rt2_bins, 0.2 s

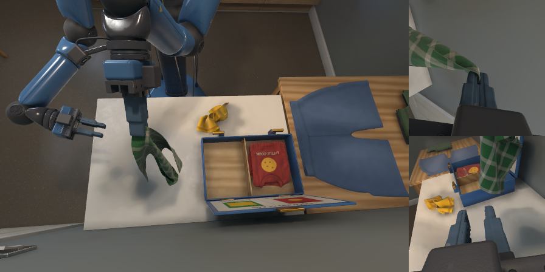R 498 -221 273, 20 95 -24, 98 -20 0, 22. L 608 -25 568, 79 0 -61, 59 -25 76, 2. Base. Camera 751 64 947, -31 9 -95, 6 100 7

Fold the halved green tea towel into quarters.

0 128 128 128 128 128 128 196 128 128 128 128 128 128 255 128 128 128
